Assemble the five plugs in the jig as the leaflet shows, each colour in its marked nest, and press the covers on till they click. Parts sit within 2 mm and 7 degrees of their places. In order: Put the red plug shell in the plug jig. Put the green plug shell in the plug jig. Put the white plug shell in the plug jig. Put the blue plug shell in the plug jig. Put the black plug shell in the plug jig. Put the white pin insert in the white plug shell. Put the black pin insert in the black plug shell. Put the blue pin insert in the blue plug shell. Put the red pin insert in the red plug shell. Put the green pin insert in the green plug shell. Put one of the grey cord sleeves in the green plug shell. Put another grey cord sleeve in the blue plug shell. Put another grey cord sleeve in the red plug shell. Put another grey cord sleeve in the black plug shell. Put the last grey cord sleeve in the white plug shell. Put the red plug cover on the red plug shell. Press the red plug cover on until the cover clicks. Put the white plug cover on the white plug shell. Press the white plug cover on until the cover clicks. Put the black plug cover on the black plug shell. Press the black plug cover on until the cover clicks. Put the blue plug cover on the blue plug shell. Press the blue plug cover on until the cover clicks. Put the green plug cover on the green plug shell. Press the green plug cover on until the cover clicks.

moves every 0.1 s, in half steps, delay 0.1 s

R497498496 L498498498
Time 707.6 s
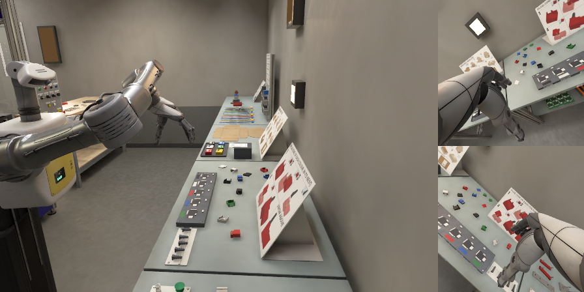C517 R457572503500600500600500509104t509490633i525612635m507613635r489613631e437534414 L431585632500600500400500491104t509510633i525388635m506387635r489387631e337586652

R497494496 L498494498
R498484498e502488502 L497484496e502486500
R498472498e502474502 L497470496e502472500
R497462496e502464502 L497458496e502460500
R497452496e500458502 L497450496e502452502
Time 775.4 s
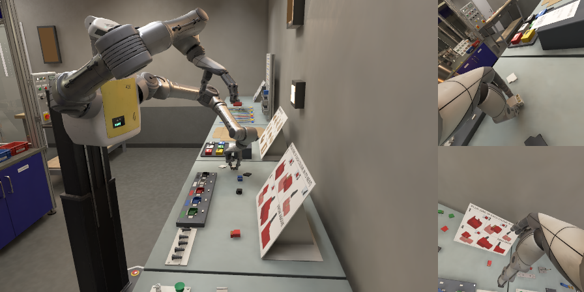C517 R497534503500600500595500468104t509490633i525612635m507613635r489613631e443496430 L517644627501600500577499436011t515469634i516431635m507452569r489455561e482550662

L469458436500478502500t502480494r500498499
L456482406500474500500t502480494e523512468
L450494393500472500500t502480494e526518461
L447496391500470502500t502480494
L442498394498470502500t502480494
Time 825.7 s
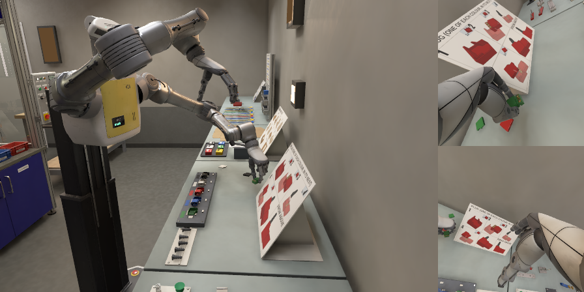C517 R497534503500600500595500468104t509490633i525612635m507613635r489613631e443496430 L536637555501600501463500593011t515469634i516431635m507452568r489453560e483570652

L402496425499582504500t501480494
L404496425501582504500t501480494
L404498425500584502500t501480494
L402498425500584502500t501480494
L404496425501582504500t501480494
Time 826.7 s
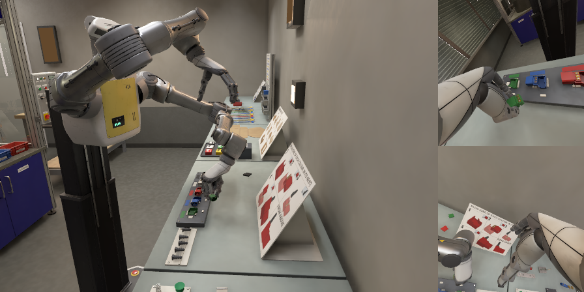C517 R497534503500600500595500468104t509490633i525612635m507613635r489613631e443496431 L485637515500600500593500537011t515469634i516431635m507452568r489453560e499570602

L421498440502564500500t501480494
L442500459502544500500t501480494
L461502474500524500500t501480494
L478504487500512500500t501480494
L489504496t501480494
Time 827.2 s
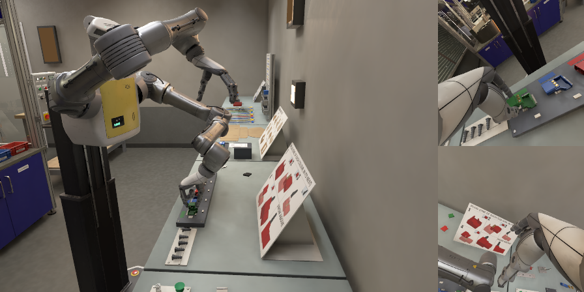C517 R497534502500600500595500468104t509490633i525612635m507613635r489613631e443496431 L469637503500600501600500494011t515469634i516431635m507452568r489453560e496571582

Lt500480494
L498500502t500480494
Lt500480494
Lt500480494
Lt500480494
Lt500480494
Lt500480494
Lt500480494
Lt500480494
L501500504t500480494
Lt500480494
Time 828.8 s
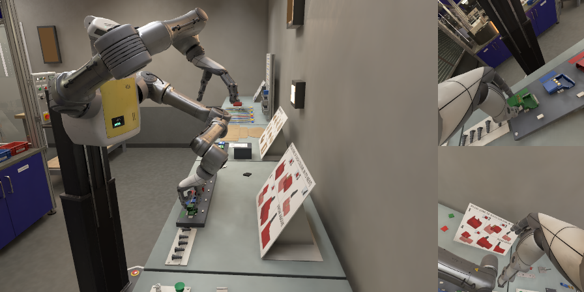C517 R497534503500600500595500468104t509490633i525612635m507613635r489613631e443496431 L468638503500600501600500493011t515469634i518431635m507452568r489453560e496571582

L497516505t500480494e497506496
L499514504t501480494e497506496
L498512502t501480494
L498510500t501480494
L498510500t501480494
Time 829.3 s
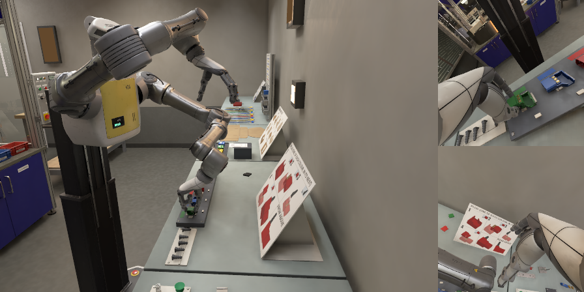C517 R497534503500600500595500468104t509490633i525612635m507613635r489613631e443496431 L468643503500600501600500493011t515469634i518431635m507452568r489453560e495573581

L498510502t501480494
L498510502t501480494
L498508502t501480494
Lt501480494
Lt501480494
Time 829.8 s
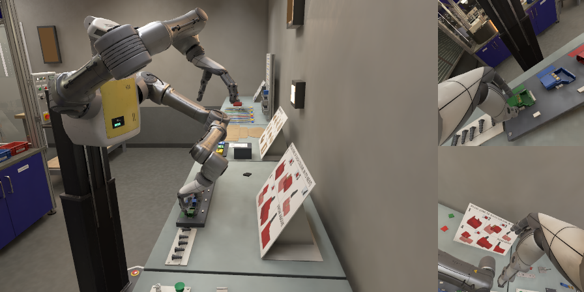C517 R497534503500600500595500468104t509490633i525612635m507613635r489613631e443496431 L468645503500600501600500493011t515469634i518432635m507452568r489453560e495574581

Lt501480494
Lt502480494
Lt502480494
L498500502t501490497i501510497
Lt500501500i500501500
Li500499500
hold
Lt500500499i500499500
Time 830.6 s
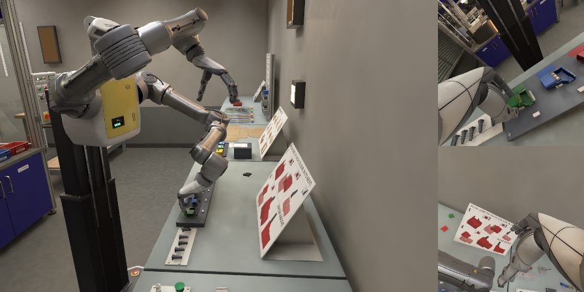C517 R497534503500600500595500468104t509490633i525612635m507613635r489613631e443496431 L468646503500600501600500493014t515471634i518430635m507452568r489453560e495574581

Lt500501500i500499500
Lt500503500i501497500
hold
Li500498500m500501502r500501502
Li498499500m500501506r500503506
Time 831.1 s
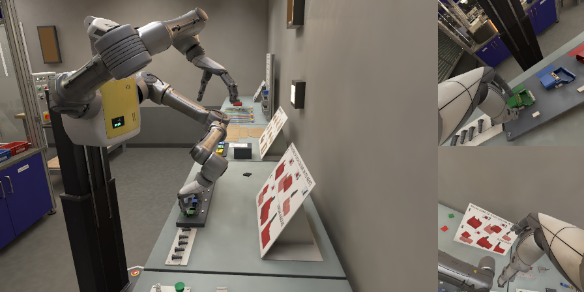C517 R497534503500600500595500468104t509490633i525612635m507613635r489613631e443496431 L468646503500600501600500493018t515473634i519427635m507452568r489453560e495574581

L498486502i498499500m499501509r500503507
L498464502m499501508r500502507
L500450490500490500500t500497500i499502500m499500507r500501506
L499450468500470502500t500496500i499504500
L496462440498448502500t501496500m500499502
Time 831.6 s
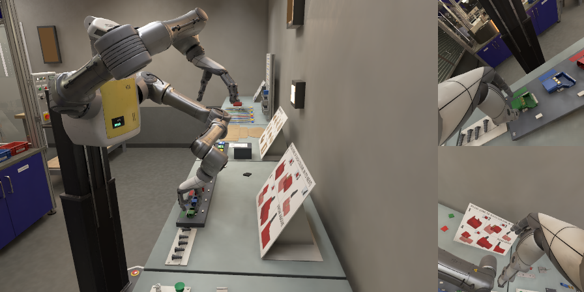C517 R497534503500600500595500468104t509490633i525612635m507613635r489613631e443496431 L469638501500600501600500499016t515472634i517426635m507454579r489457570e496571582

L495482410498430502500t501497500i500504500
L496494389498418502500t500496499i501505499e485514468
L494498381498414500500t500501500i500501500
L494498381496412501500t500501500i500501500
L493500384494412499500t500494499i501508498m500500499r500499499
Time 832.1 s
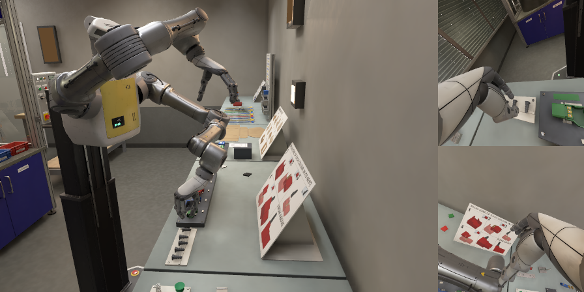C517 R497534503500600500595500468104t509490633i525612635m507613635r489613631e443496431 L468634474498600501576501565010t515468633i517431635m507453580r489457571e492574572

L493500388492416499500t500501501i499500500m500500501r500499500
L492502394491422497500t500499500i500501500m500500501
L492510416493436497500t500502501i499495501m500500501r500500501
L494518450495458497500
L496522478495476497500
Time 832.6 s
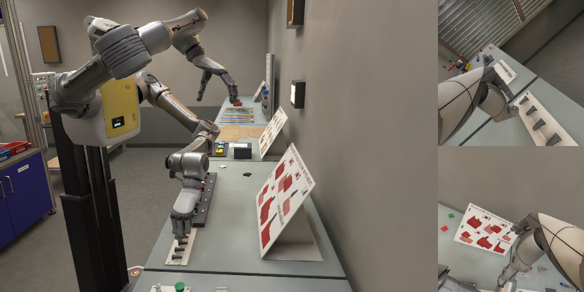C517 R497534502500600500595500468104t509490633i525612635m507613635r489613631e443496431 L466636446498600497518503598009t516468634i517433635m507453581r489456571e479585559

L499518496
L500510502498496498500
hold
L498500502
hold
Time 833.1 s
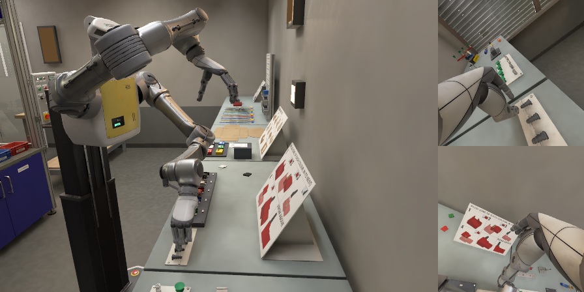C517 R497534503500600500595500468104t509490633i525612635m507613635r489613631e443496431 L467639445499600496510504599009t516468634i517432635m507453581r489456572e476587559

hold
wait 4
L499498504
hold
hold
hold
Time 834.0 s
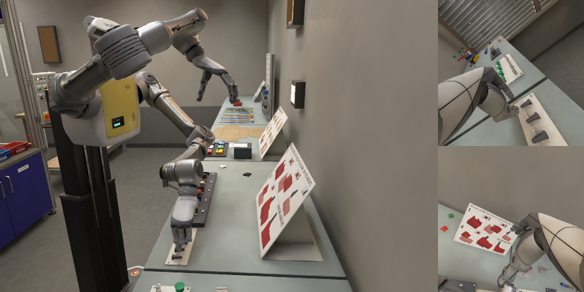C517 R497534503500600500595500468104t509490633i525612635m507613635r489613631e443496431 L467640445499600496510504599009t516468634i517432635m507453581r489456572e477588560

L488510502
L478522502
L478536502
L484544501
L492534501
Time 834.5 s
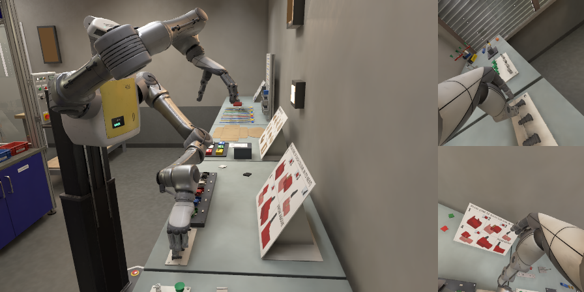C517 R497534503500600500595500468104t509490633i525612635m507613635r489613631e443496431 L463647444499600496510504599009t516468634i517432635m507453581r489456572e472592559

L498516502
L498506502
hold
hold
Lt501496500i500502500
Lt501495500i500504500
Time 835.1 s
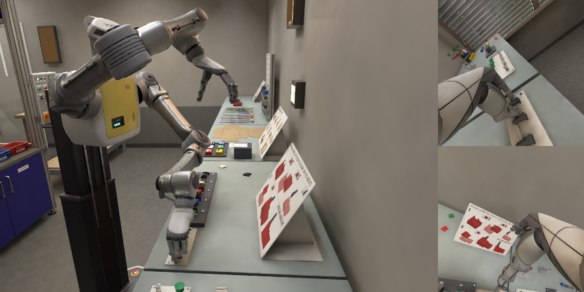C517 R497534503500600500595500468104t509490633i525612635m507613635r489613631e443496431 L463650444499600496510504599009t516467634i517432635m507453581r489456572e471593559

Lt501495500
Lt501495500i501504500
Lt501496500i501504500
Lt501496500i501504500
Lt500499499i500501499
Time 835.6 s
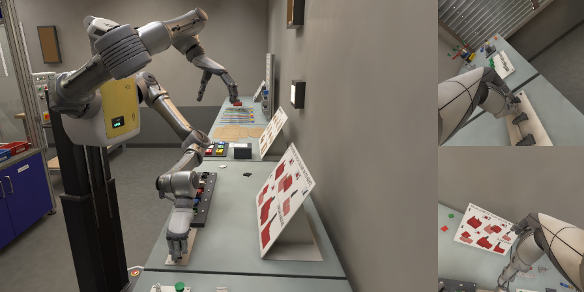C517 R497534503500600500595500468104t509490633i525612635m507613635r489613631e443496431 L463650444499600496510504599000t517461635i518437636m507453581r489456572e471593559

Lt500494498i500505498m500500498r500500498
Lt501491497i501507497m500500496r500500497
Lt501492498r500500497
Lt500492498i501507498m500500497r500500497
Lt501493498m500500497r500500497
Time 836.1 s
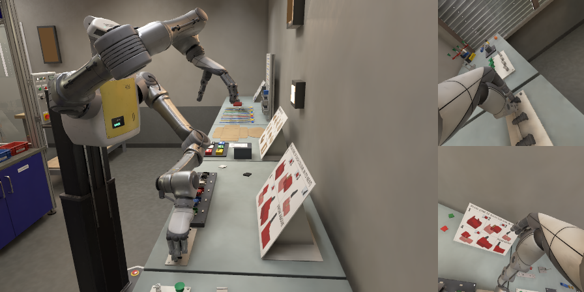C517 R497534503500600500595500468104t509490633i525612635m507613635r489613631e443496431 L463650444499600496510504599000t517460634i518438635m507453577r489456568e471593559

Lt501493498m500500497r500500497
Lt500493498m500500497r500500497
Lt500493498m500500497r500499497
L499494504
L499488504t500493498m500500497r500499497
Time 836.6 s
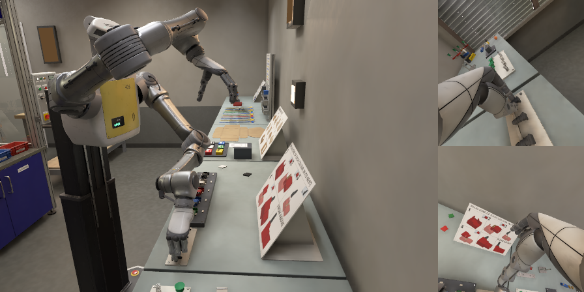C517 R497534503500600500595500468104t509490633i525612635m507613635r489613631e443496431 L463650444499600496510504599000t517460634i517438635m507452572r489455563e472593559

L498478502
L498468502t500493498m500500497r500499498
L512466514t500493498m500499497
L538472536t500493498r499499499
L559482553t500493498
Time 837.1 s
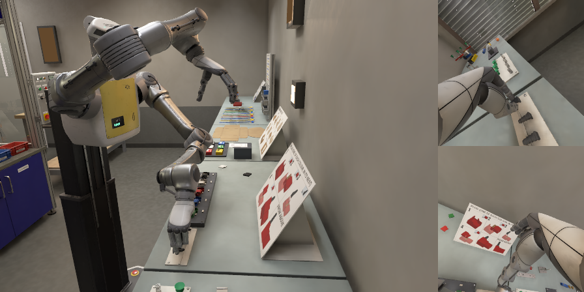C517 R497534502500600500595500468104t509490633i525612635m507613635r489613631e443496431 L467643448499600496510504599000t517460634i517438635m507451568r489454561e476590563

L571490561t500493498
L572492565t500493498
L566494570t500493498
L554494578t500493498
L539492589500502500500t500493498
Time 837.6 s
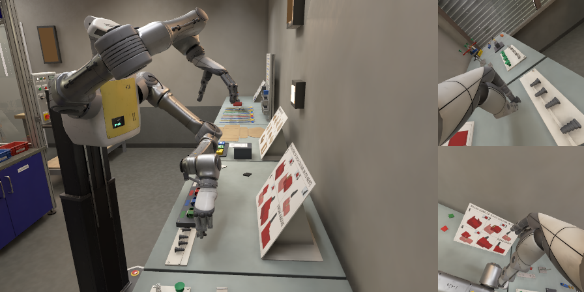C517 R497534503500600500595500468104t509490633i525612635m507613635r489613631e443496430 L485641466499600495510505599000t517460634i517438635m507451568r488454560e486587581

L524494595t500493498
L512496597t500493498
L498494598t500493498
L484494596t500493498
L469494592502502502500t500493498
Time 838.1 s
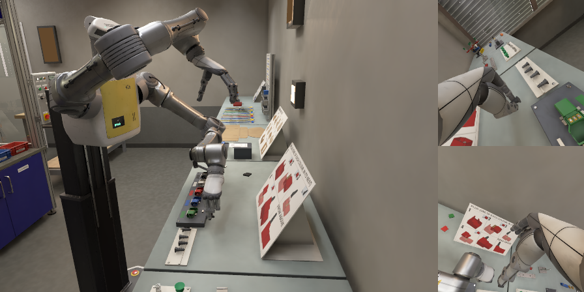C517 R497534503500600500595500468104t509490633i525612635m507613635r489613631e443496430 L487639492500600495511505599000t517460634i517438635m507451568r488454560e489587607

L458496588t500493498
L456496574t500493498
L463498557t500493498
L472500537t500493498
L483500521t500493498
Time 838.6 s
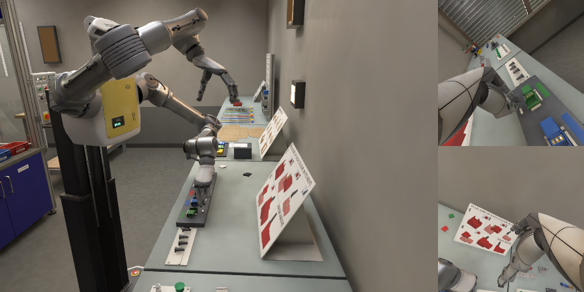C517 R497534503500600500595500468104t509490633i525612635m507613635r489613631e443496430 L478638511499600495512505599000t517460634i517438635m507451568r488454560e484589625

L491498510t500493498
Lt500493498
Lt500493498
Lt500493498
Lt499493498
Lt499493498
Lt499493498
Lt499492497
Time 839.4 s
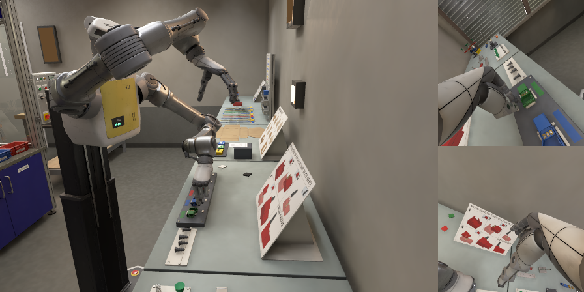C517 R497534503500600500595500468104t509490633i525612635m507613635r489613631e443496431 L477638512499600496512504599000t517460634i517438635m507451568r488454560e484588626

Lt499492497
L496500499t499493498
Lt499493498
L498500498t499493498
Lt499492498
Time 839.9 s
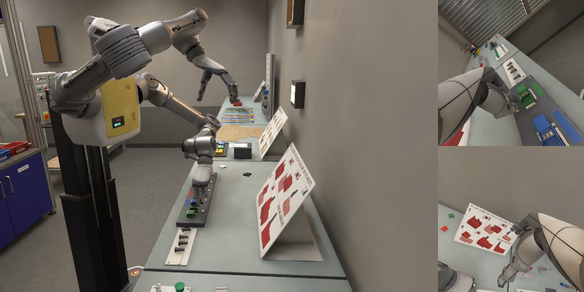C517 R497534503500600500595500468104t509490633i525612635m507613635r489613631e443496431 L477639511499600496512504599000t517461634i517438635m507451568r488454560e484589626

Lt499492498
Lt499492498
L498508500t499493497
L498518500t499493497
L498520500t499493498
L498518500t499493498
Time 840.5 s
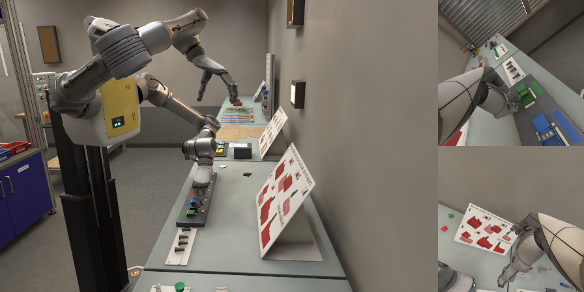C517 R497534503500600500595500468104t509490633i525612635m507613635r489613631e443496431 L477641511499600496512504599000t517460634i517438635m507451568r488454560e483590626

L498512500t499493498
L500506500t499492498i501507498
L500506500t499492498
L498506500t499492498
L498508500t499492498
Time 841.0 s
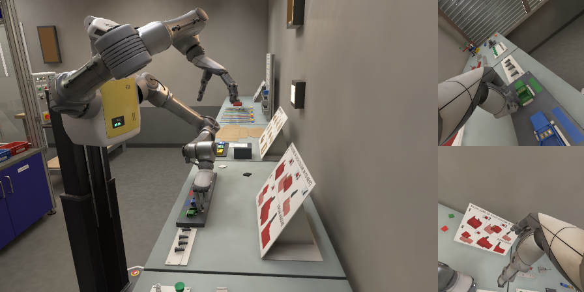C517 R497534503500600500595500468104t509490633i525612635m507613635r489613631e443496431 L477644511499600496512504599000t517460634i517438635m507451568r488454560e482591626

L498506500t499492497
L498502500t499492497
L498500500t499492497
Lt499493498
Lt499493498
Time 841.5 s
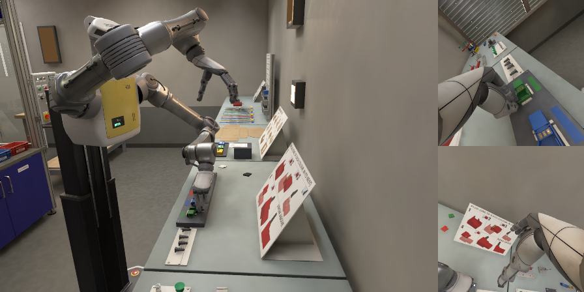C517 R497534503500600500595500468104t509490633i525612635m507613635r489613631e443496431 L477646511499600496512504599000t517460634i517438635m507451568r488454560e482592626

Lt499494498i501506498
Lt500498499i501502499
Lt500500499i500499500
Lt500501500
Li499499500
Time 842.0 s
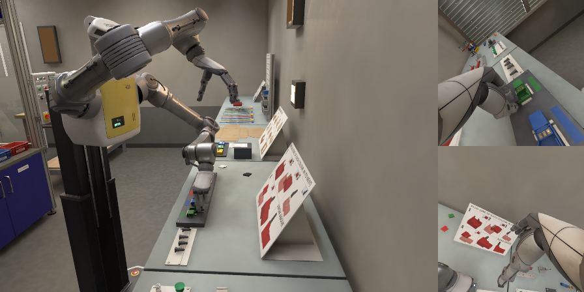C517 R497534503500600500595500468104t509490633i525612635m507613635r489613631e443496431 L477646511499600496512504599001t517461634i517436635m507451568r488454560e481592626

Lt500501500i500499500
Lt500502500i500497500
hold
Lt499503500m500500502r500501503
Lm500499504r501502506
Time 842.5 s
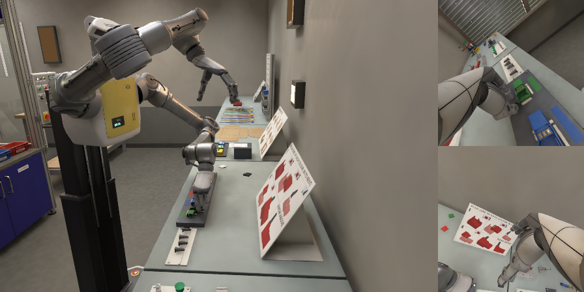C517 R497534503500600500595500468104t509490633i525612635m507613635r489613631e443496431 L477646511499600496512504599005t516464634i517434635m507451568r488454560e481592626

L496494501m500500506r501503507
L496476501i499500500m500503506r501502507e514482498
L497456496t499502500i499498500m500502507
L494448477r500500503
L490452451m499499504
